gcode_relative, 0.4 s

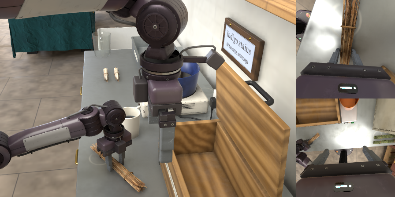R 503 -97 417, 0 0 -100, 0 -100 0, 110. L 434 313 17, 0 0 -100, 86 52 0, 39. Camera 408 -570 749, 14 87 -47, 99 -15 1

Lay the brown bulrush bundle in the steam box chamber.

T1 G91 G1 X-0.2 Y0.3 Z0.1
T2 G91 G1 X11.0 Y-4.6 Z72.9 A2.7 B-6.0 C-5.5 S19.7
